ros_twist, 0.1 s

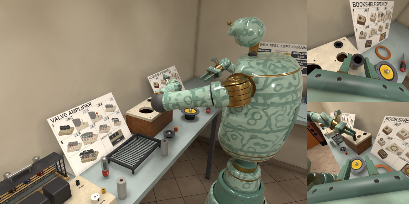R 409 -382 266, 46 77 -43, 86 -51 2, 40. L 554 -95 203, 58 -58 -57, -71 -70 0, 37. Base. Camera -106 1066 735, 50 -77 -40, -84 -55 0

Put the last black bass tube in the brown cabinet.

right_twist: {linear: {x: 0.000, y: 0.000, z: 0.000}, angular: {x: 0.00, y: 0.00, z: 0.00}}
right_gripper: {position: 0.040}
left_twist: {linear: {x: -0.003, y: -0.002, z: -0.018}, angular: {x: 0.00, y: 0.01, z: -0.04}}
left_gripper: {position: 0.028}
cmd_vel: {linear: {x: 0.000, y: 0.000}, angular: {z: 0.00}}
